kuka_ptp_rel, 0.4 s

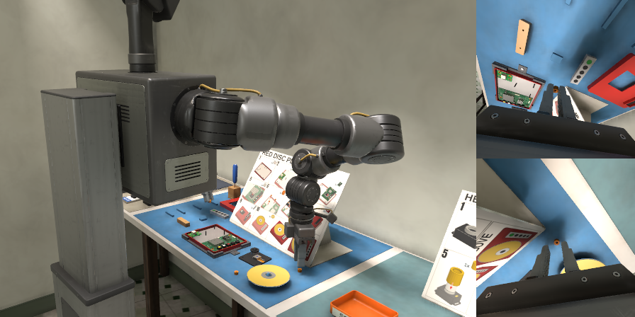R joints 82 31 -117 116 -64 -19 27, 402 -218 37, 0 0 -100, -57 -82 0, 24. L joints 86 50 -113 116 -48 -6 67, 444 247 90, 5 -34 -94, 99 13 0, 10. Torso joints 799. Base. Camera -483 -906 622, 66 71 -25, 73 -68 1

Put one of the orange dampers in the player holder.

R: PTP_REL {A1 0.02, A2 -0.14, A3 0.02, A4 0.02, A5 -0.10, A6 0.00, A7 0.19}
L: PTP_REL {A1 -3.10, A2 -8.91, A3 -0.09, A4 3.10, A5 -0.10, A6 -4.77, A7 0.60}
L: GRIP(0.0)
